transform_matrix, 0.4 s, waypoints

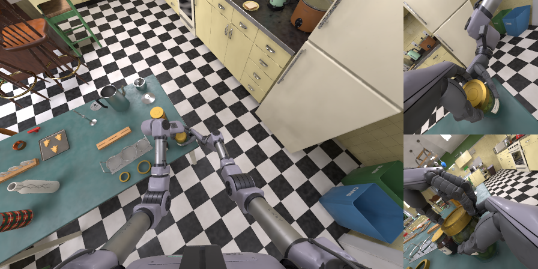R 511 114 79, -22 93 -30, 97 22 0, 69, tips 15 6 126, 24 91 128, 5 90 125, -12 43 56, -28 40 51. L 511 120 127, 0 0 -100, -42 91 0, 68, tips 15 -6 125, 24 -89 125, 5 -89 125, -11 -40 66, -27 -38 59. Base. Camera 216 -2 888, 37 -1 -93, -3 -100 0
right matrix: -0.062 0.975 -0.215 0.511 0.291 0.224 0.930 0.114 0.955 -0.005 -0.297 0.079; gripper: 0.069; thumb: 0.015 0.006 0.126; index: 0.024 0.091 0.128; middle: 0.005 0.090 0.125; ring: -0.012 0.043 0.056; little: -0.028 0.040 0.051
left matrix: -0.909 -0.417 0.001 0.511 -0.417 0.909 0.000 0.120 -0.001 0.000 -1.000 0.127; gripper: 0.068; thumb: 0.015 -0.006 0.125; index: 0.024 -0.089 0.125; middle: 0.005 -0.089 0.125; ring: -0.011 -0.040 0.066; little: -0.027 -0.038 0.059
base: 0.000 0.000 0.000

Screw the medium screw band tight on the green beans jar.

right matrix: -0.062 0.974 -0.217 0.511 0.290 0.225 0.930 0.114 0.955 -0.005 -0.297 0.079; gripper: 0.054; thumb: 0.017 0.047 0.119; index: 0.024 0.077 0.129; middle: 0.005 0.065 0.120; ring: -0.012 0.042 0.056; little: -0.027 0.039 0.052
left matrix: -0.857 0.515 -0.005 0.512 0.515 0.857 0.003 0.120 0.006 0.000 -1.000 0.127; gripper: 0.050; thumb: 0.019 -0.055 0.113; index: 0.022 -0.061 0.122; middle: 0.005 -0.062 0.119; ring: -0.011 -0.040 0.060; little: -0.027 -0.038 0.056
